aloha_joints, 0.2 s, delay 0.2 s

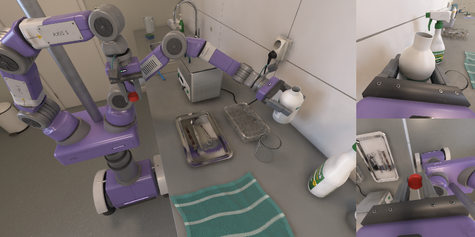R joints -63 43 11 64 -13 93 -106, 216 246 277, -1 0 -100, 1 -100 0, 34. L joints 84 29 15 75 94 40 40, 351 793 183, 86 46 -22, 40 -88 -26, 72. Torso joints 196. Camera 696 304 598, -70 12 -70, 25 96 -8
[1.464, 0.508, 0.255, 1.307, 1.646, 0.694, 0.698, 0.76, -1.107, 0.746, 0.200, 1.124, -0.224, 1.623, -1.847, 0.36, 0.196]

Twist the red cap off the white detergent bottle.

[1.421, 0.440, 0.254, 1.424, 1.785, 0.568, 0.251, 0.67, -1.106, 0.744, 0.201, 1.127, -0.224, 1.621, -1.847, 0.00, 0.196]
